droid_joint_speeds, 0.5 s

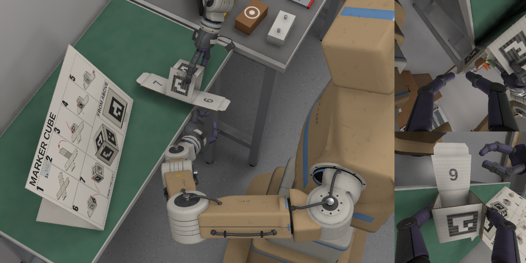R joints 85 37 -100 82 -44 20 58, 472 -135 949, 8 63 -77, 10 77 64, 83, tips 0 -55 146, 0 44 146. L joints 83 22 -125 86 3 23 -61, 383 -21 925, -8 -86 -50, 73 -39 55, 20, tips 0 19 146, 0 -18 146. Torso joints 554. Base. Camera 148 745 2398, 16 -43 -89, -94 -34 0

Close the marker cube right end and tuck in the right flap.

[0.00, 0.00, 0.00, 0.00, 0.00, 0.00, 0.00, 0.46, 0.000, 0.000, 0.000, 0.000, 0.000, 0.000, -0.17, -0.19, 0.13, -0.06, -0.06, -0.27, 0.24, 0.84, 0.000, 0.000, 0.000, 0.000, 0.000, 0.000, 0.000, 0.000, 0.000, 0.000]
